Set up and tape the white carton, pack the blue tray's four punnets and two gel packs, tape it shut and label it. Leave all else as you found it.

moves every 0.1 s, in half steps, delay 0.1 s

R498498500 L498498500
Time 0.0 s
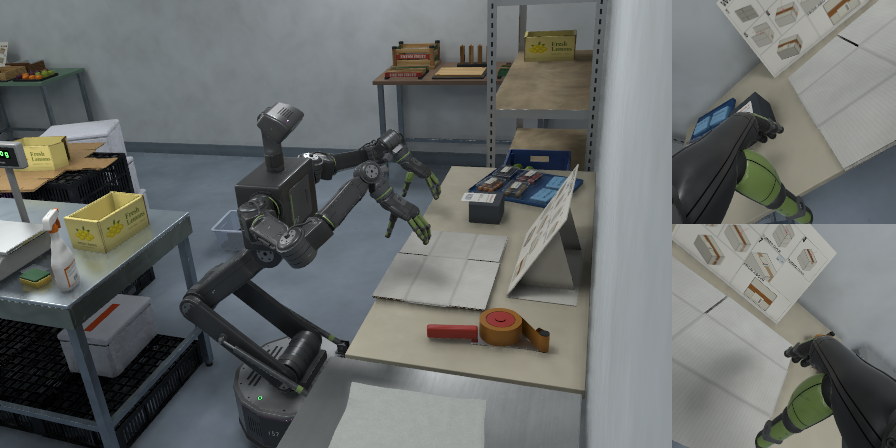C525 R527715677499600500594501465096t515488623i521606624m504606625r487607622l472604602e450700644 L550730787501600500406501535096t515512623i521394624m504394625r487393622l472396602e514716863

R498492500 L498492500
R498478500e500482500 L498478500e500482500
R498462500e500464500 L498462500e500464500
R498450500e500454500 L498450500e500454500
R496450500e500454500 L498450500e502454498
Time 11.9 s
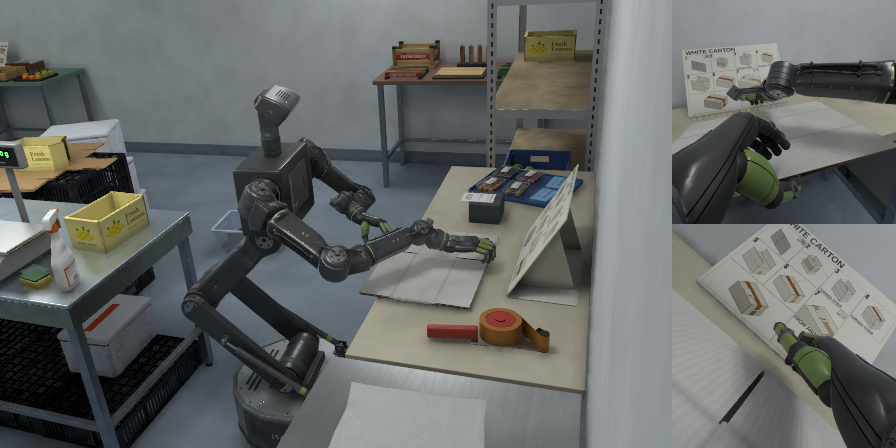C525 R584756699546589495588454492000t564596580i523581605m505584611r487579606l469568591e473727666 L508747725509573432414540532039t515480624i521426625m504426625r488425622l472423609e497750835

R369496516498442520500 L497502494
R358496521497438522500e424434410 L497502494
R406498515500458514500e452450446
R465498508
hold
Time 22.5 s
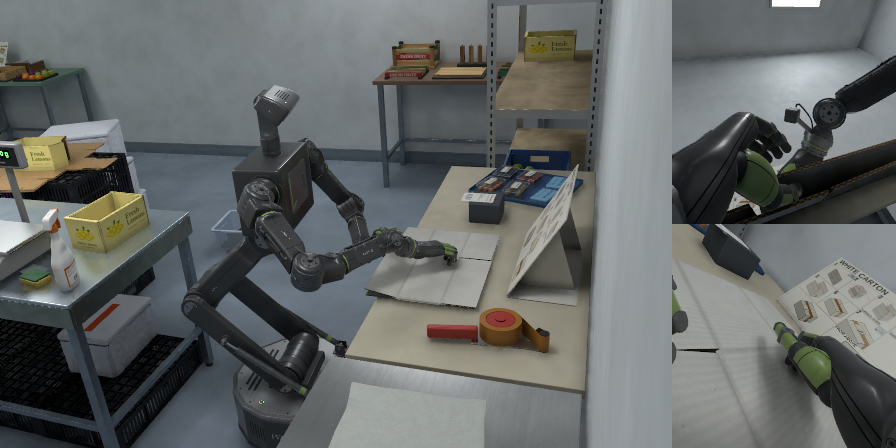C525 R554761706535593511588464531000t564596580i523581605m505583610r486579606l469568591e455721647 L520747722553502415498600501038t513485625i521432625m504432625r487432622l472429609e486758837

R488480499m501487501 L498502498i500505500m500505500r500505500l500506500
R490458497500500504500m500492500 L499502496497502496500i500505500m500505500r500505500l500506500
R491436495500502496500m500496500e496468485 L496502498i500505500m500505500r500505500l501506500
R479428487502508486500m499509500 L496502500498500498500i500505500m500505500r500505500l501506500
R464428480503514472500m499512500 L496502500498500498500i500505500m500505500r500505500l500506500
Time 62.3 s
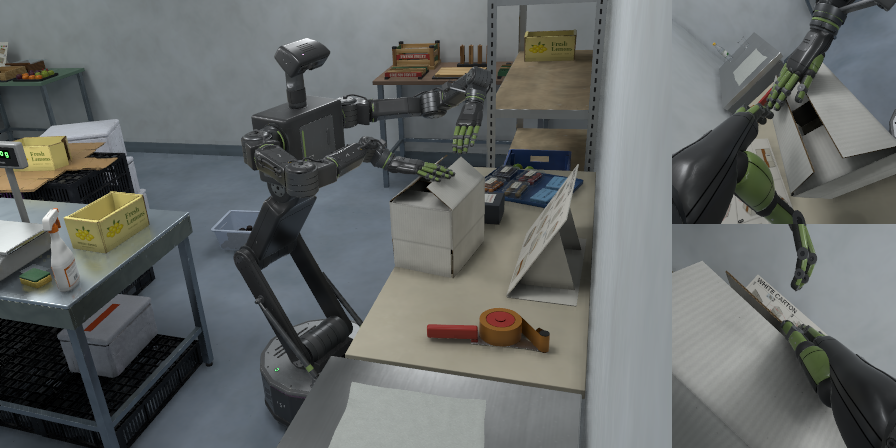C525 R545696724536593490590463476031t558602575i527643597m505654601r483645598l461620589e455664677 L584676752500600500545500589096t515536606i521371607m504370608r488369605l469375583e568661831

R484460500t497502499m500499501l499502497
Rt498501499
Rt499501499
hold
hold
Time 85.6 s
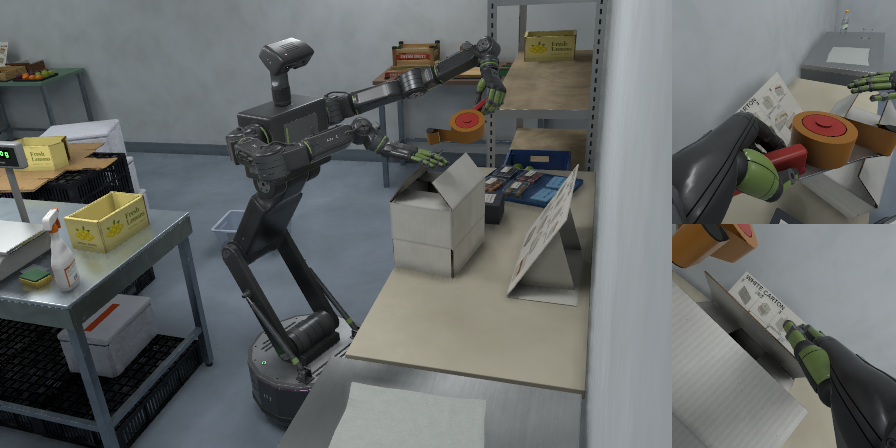C525 R539685715530595491591469474029t556604574i527643597m505653602r483645598l460623585e435654688 L600652774457588481459500591015t517468623i515436625m503440625r487446620l472442609e552642835

B494511500
B497507499
Li501526489
hold
Lt500463482i499524490m500510496
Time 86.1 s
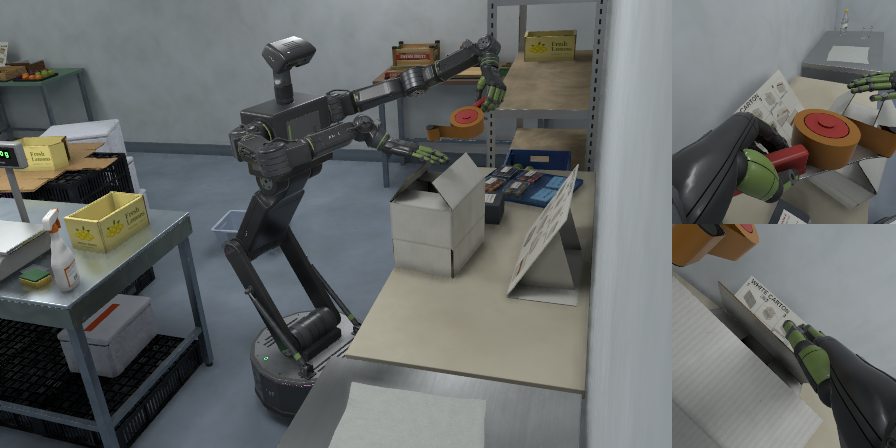C525 R541685721530595491591469474029t556604574i527643597m505653602r483645598l460623585e436654694 L602652779457588481459500591016t517469624i521437625m505440625r488445620l472442609e553642840

hold
Li497521491r500501500
Li500523490
hold
hold
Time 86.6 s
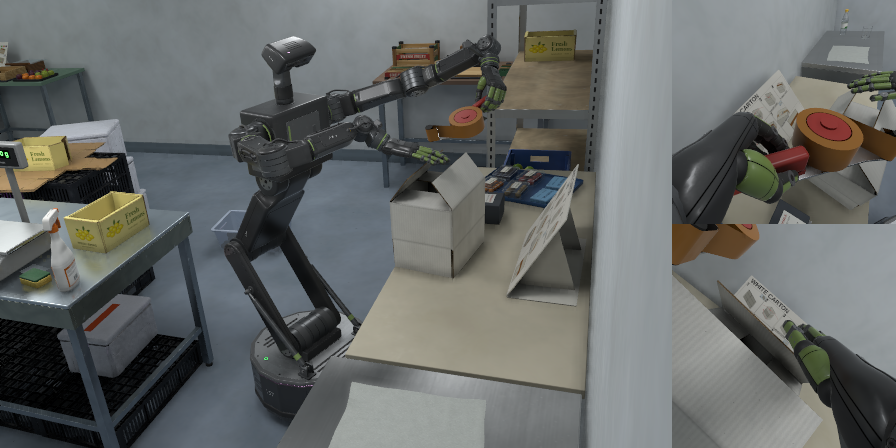C525 R541685721530595491591469474029t556604574i527643597m505653602r483645598l460623585e436653694 L602652779457588481459500591016t515470624i521438625m505440625r488446621l472442609e553642840

Lt502461481i496520491r500502499
hold
hold
R505496505500498500500 L487498492
R515496510 L480500483498498502500
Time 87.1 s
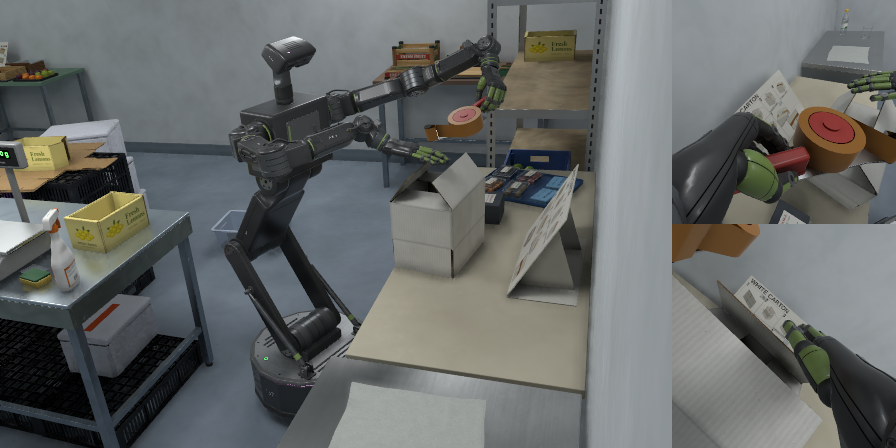C525 R541685720530595491591469474029t556604574i527643597m505653602r483645598l460623585e436653694 L602652779457588481459500591016t514470624i521439625m505440625r488446620l472442609e553642840

R518516520502504502500 L479506477
R515540526501510504500 L479510477498498504500
R505548525501510504500 L481514477
R494544519 L482516480498500504500t504461481i499521491
R486538516500502500500 L480520479497500506500
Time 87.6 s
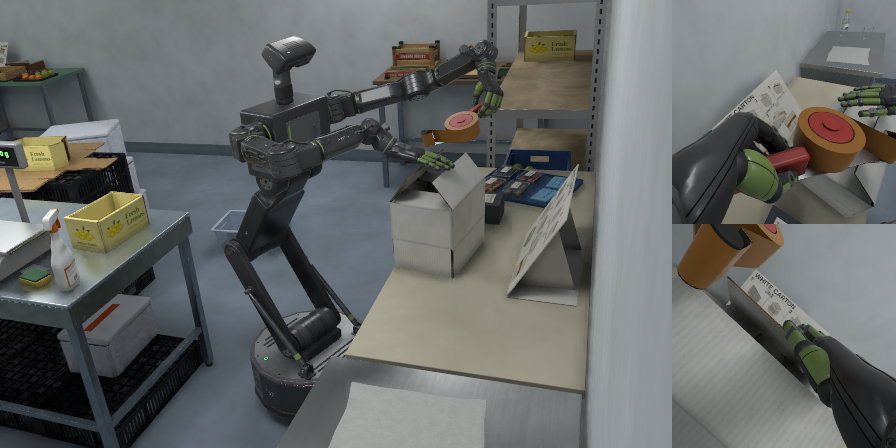C525 R545692725527596491591472469029t556604574i527643597m505653602r483645598l460623585e443656697 L598655773457588480458500591016t514470624i521439625m505440625r488446620l472442609e554647843

R484534512 L480522481495498505500
R493538507498502498500r500497502e504520500 L484526484495500505500i502523490m500510496
R505546505499504496500i500499502 L488528484497500506500
R510558503497502494500i500499502r499499500 L490532485497500508500
R508568503495502489500r499503497 L488536484495500507500i496521492r500501500
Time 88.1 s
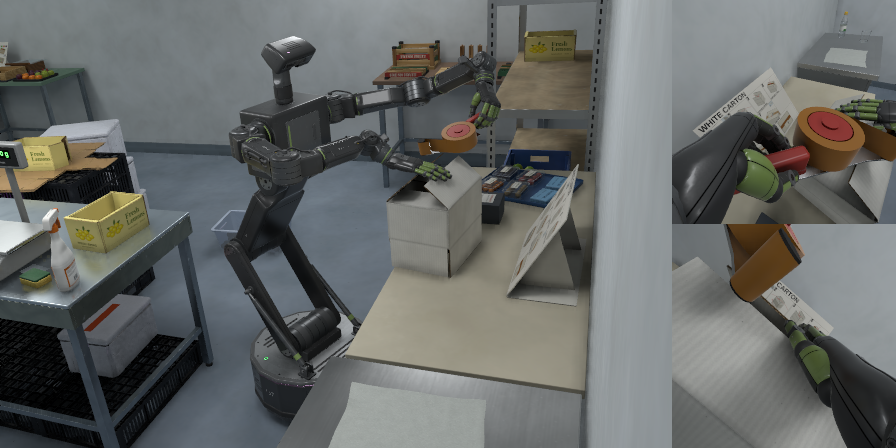C525 R544702728529595490589469467029t554605574i527644596m505653602r483642600l460623584e444662697 L594663768453586478458500591016t516470624i525439625m505440626r488446620l472442609e556653844

R505570505495502489500t503498501i500499501 L492546485493502511500i494519492
R505568505495502489500t503498502r500501499e503552508 L494558483490504513500
R504556500495500493500e505536509 L496566483490504515500
R500546500496500498500t504497503i500498502l501498503e503524506 L498566486490504515500t503462481i499523490r500499500
R498532502i500497504e501516504 L499556492
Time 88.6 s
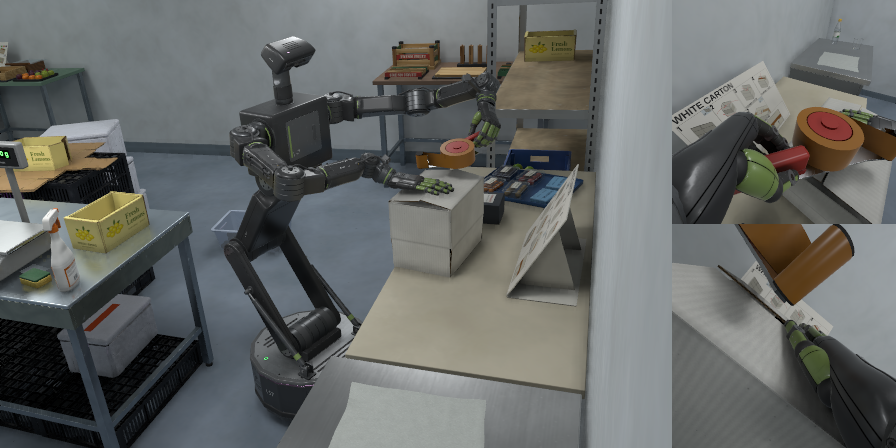C525 R547716728540590485584457467030t554605573i527646594m505655600r482646595l459625583e444675699 L593678763445580475460501592016t516469624i520438625m504440626r487447621l472442609e556663843

Rt504497502i500496504r500498503 L499546496495502505500
Ri500496504r500497503l501497503 L496538500i496521491r501503499
Rm500498503r501497504 L496534500
Rt503498501i500497504 L498526502
Rt502498501i500496504m499498503 L498520502
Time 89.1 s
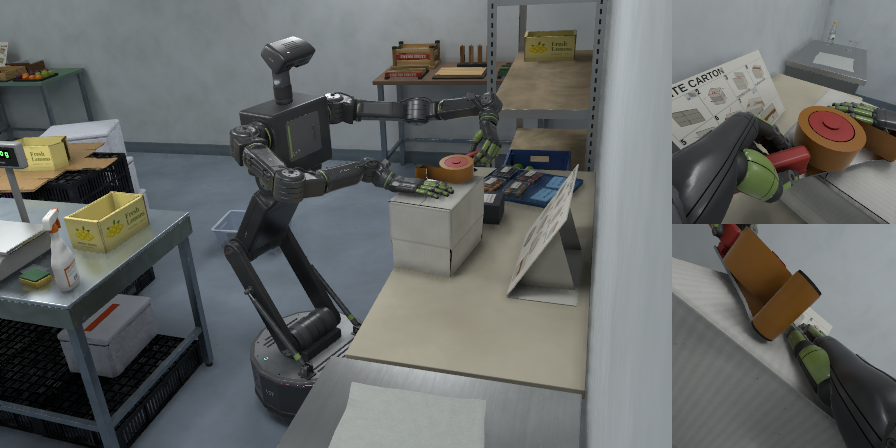C525 R547717728542589485583455467031t556604575i527644596m505654600r482646596l460623585e444676699 L593691762441576474462502592016t516470624i522438625m505440626r488447620l472442609e555671842

Ri500497504m499497503 L498514500
Rt502499501m499498503r500498502
hold
L496500500502500498500
Rr500497503
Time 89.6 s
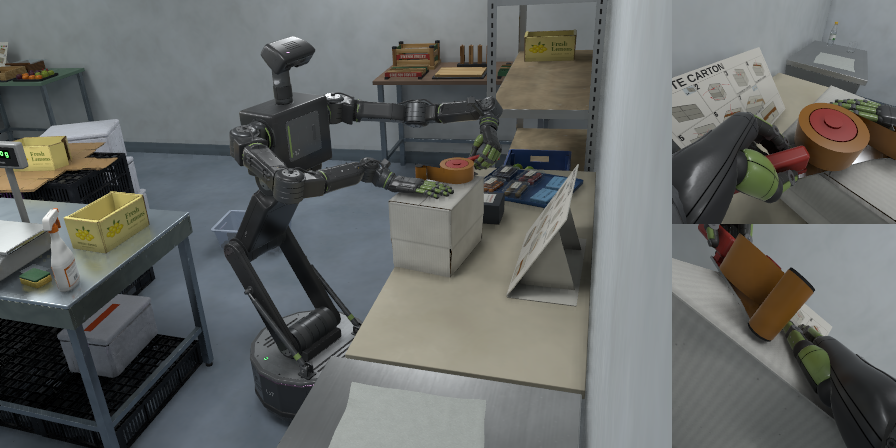C525 R547717728542589484583455467031t557603575i526644597m504654601r482645597l460622585e444677699 L593694762440575473461503592016t515469624i522438625m505439626r488445621l472442609e555673842

Rr501497503
Ri501497503 L496502500502500498500t503468486i498517493m500509496r500503499
Rm501498502 Lt501487497i499507498m500504499r500501500
Lt500501500i500499500m500499500r500499500l500499500
Rm501497502r501497503 Lt500503500i501497500m500497500r500497500l500497500
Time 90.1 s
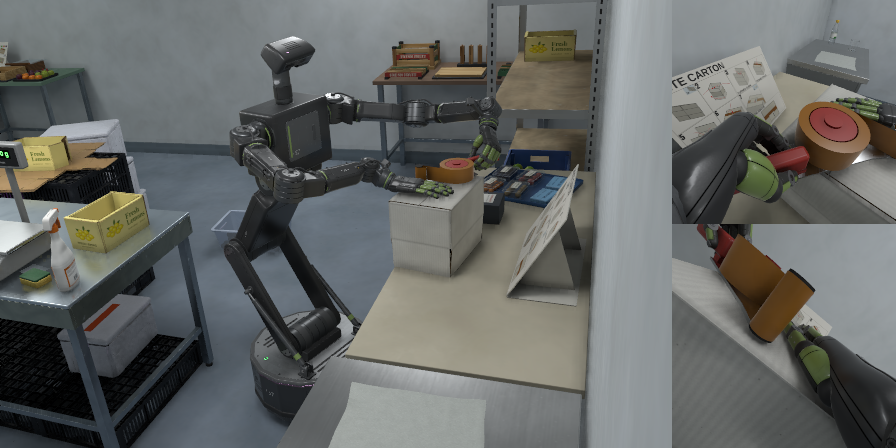C525 R547717728542589484583455467031t557603575i526643597m504654602r482645597l460622585e444677699 L593695762441576473461502592016t515470624i521438625m504439626r487445621l472442609e555673843

Rt500500501m501498501 Lt500504499i501495500m500495500r500495500l500494500
Rm501497502r501497504 Lt500514499i500484500m500485499r500481500l500486500
Rm501497502r501498503 L498496500t500524500i499473500m500475499r500471500l498474501
Rt499500500m501498500r501497504 Lt500521500i499478500r500476500l499473499
Rr501497503 Lt500513500m500486500r500485500l501485498
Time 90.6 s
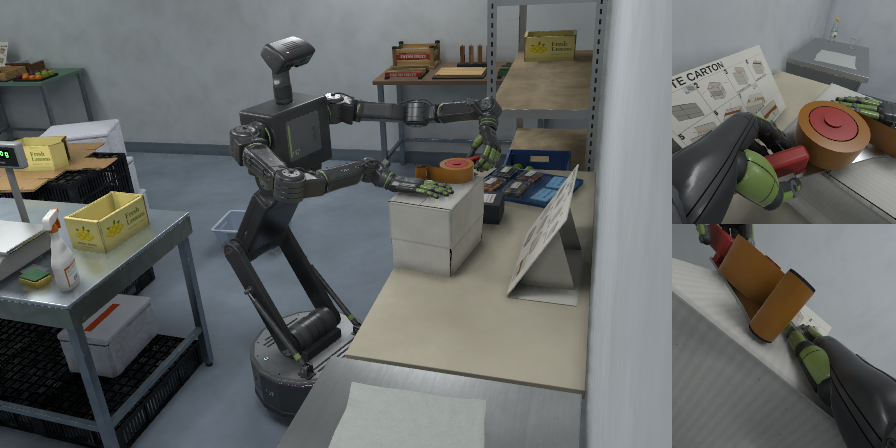C525 R547717728543589484583454467030t557603575i526643597m504653602r482645598l460622586e444677699 L593695762441576474461502592047t515484624i522421625m504423626r487427622l471426611e555673843

Rt499500500m501499498l501500501 Lt500504500r500492500l502493498
Ri501497503m500498500
Rt499500500l500500501
Rt499500500i501497503l499500500 L500498500502500498500
Rt501500500l500499501 L515496508514498486500e502472496
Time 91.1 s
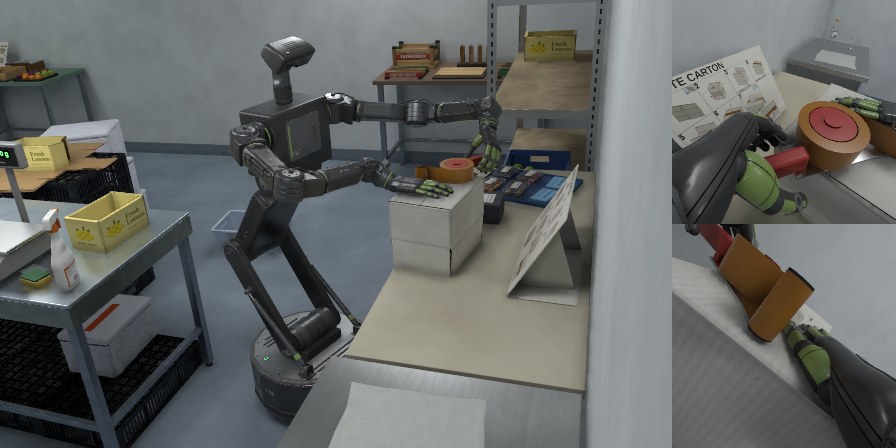C525 R547717728542589484583455467029t554604574i527643596m505653600r483645597l461623585e444676699 L593695762441576474461502592073t515497624i521409625m504409626r487410622l472408608e555673843

Rm500499502l499500500 L530496516528496469500
Ri501497504 L532494518533494464500
Rm500499503 L523496513532496470500
R496518501501498506500i501497504m500498503 L513500510529500477500
Rt500499501 L500506504526504483500
